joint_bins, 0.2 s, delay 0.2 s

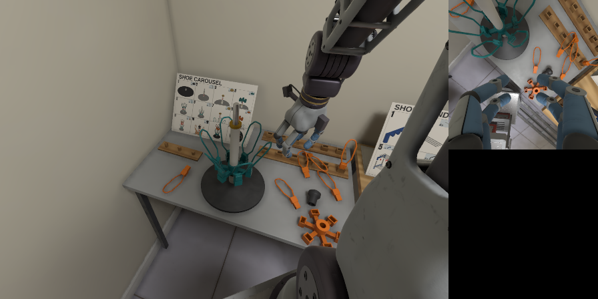R joints 25 6 135 3 31 53, 594 -155 305, 13 -3 -99, 16 -99 5, 46, tips 18 -31 147, 18 31 146, -18 31 147, -18 -31 146. Torso joints 483. Base. Head -19 44. Camera 251 163 698, 68 -23 -69, -32 -95 0

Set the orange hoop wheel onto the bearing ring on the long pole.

142 144 134 132 113 138 92 128 128 128 128 128 128 128 128 128 128 128 128 128 128 128 128 128 128
